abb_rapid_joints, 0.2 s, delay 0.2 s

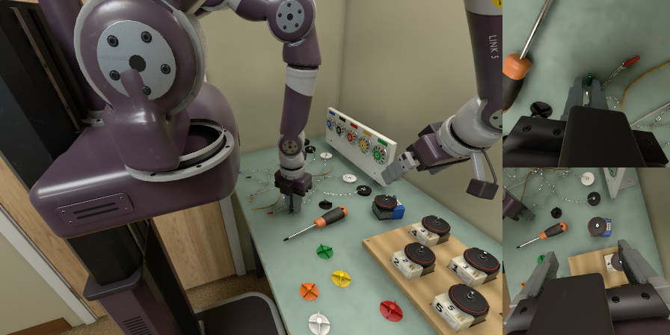R joints 9 42 37 72 51 45 -137, 494 -131 206, 3 55 -83, 100 -6 0, 94. L joints -28 60 44 85 -1 -9 -115, 306 59 14, 0 0 -100, -60 80 0, 14. Torso joints 880. Base. Camera 92 -475 528, 16 83 -53, 96 -25 -11
T_ROB_R: MoveAbsJ [8.6,42.4,37.4,71.6,51.2,44.9,-137.4], vmax, fine, tool0;
T_ROB_R: g_MoveTo 94.0;
T_ROB_L: MoveAbsJ [-27.8,60.1,43.9,85.1,-0.9,-9.3,-114.6], vmax, fine, tool0;
T_ROB_L: g_MoveTo 13.9;
Set_torso [880.1];
Set_base [0.0,0.0,0.0];

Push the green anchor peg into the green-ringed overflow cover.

T_ROB_L: MoveAbsJ [-27.3,60.3,43.5,84.6,-0.2,-8.7,-116.0], vmax, fine, tool0;
